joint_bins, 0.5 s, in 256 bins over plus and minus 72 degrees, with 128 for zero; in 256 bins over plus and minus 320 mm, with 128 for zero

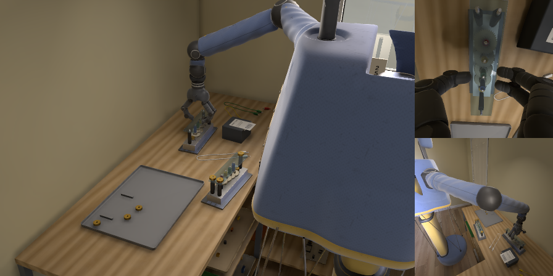R joints 93 68 -121 81 -63 5 -77, 692 -721 112, -1 0 -100, -100 -2 1, 46, tips 0 -36 159, 15 33 161, -15 33 161. Torso joints 849. Base. Camera -69 1045 1127, 32 -80 -50, -93 -38 1

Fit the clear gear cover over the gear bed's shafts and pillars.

127 128 128 128 129 128 128 53 128 128 128 128 128 128 128 128 128 128 128 128 128
